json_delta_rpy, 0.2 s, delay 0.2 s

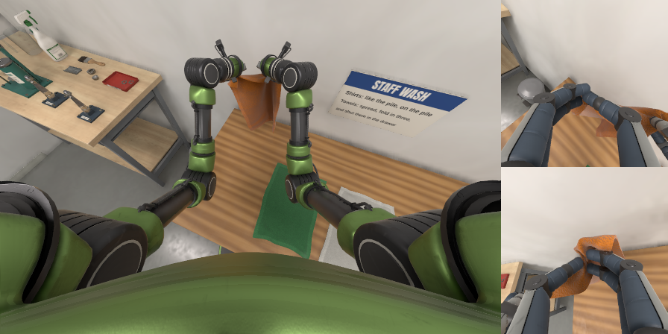R 728 -76 1241, 77 0 -64, -30 -88 -36, 2, tips 0 -9 142, 12 11 145, -12 9 144. L 729 65 1241, 77 -1 -64, 21 -94 26, 0, tips 0 5 141, 12 -1 142, -12 -9 145. Base. Head 0 63. Camera 99 0 1663, 45 0 -89, 0 -100 0

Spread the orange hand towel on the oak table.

{"right": {"position": {"x": 1.6, "y": -2.0, "z": -1.1}, "rotation": {"roll": 0.1, "pitch": 0.0, "yaw": -0.1}, "grip": 0.00}, "left": {"position": {"x": 1.6, "y": -2.0, "z": -0.8}}, "base": {"forward": -7.8, "left": 7.6, "turn_left": -0.8}}
